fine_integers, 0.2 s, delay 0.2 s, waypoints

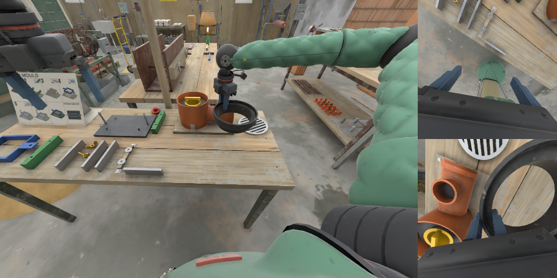R 690 -266 193, 1 0 -100, -97 -26 -1, 22. L 519 199 388, 0 0 -100, 0 -100 0, 110. Camera 140 -25 550, 68 -21 -70, -29 -96 0
69010,-26601,19280,-24870,19108,-69,2202,51931,19880,38795,-31391,-14,30,11000

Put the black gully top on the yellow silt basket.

81797,-18970,24280,-24876,19119,3,0,51922,19904,38795,-31403,-18,12,11000
